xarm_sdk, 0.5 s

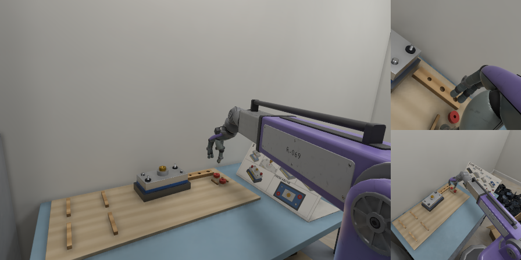R 776 -27 144, 0 2 -100, 96 26 0, 45, tips 15 18 122, 24 78 123, 6 77 122, -9 31 77, -18 32 69. Base. Camera -63 308 473, 94 -27 -23, -27 -96 4
arm.set_servo_cartesian([775.9, -26.9, 143.8, 179.7, -1.0, 105.3])
arm.set_gripper_position(408)
arm.move_thumb(15.3, 17.9, 121.7)
arm.move_index(23.5, 77.8, 122.9)
arm.move_middle(6.2, 77.5, 122.3)
arm.move_ring(-8.5, 30.6, 77.4)
arm.move_little(-18.2, 32.1, 69.4)
base.move(0.0, 0.0, 0.0)

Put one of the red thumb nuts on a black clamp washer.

arm.set_servo_cartesian([784.5, -87.5, 85.3, 180.1, 0.1, 109.0])
arm.set_gripper_position(459)
arm.move_thumb(15.2, 15.0, 122.1)
arm.move_index(23.5, 79.9, 122.9)
arm.move_middle(6.3, 80.5, 122.9)
arm.move_ring(-8.6, 31.2, 77.8)
arm.move_little(-17.6, 32.2, 70.5)
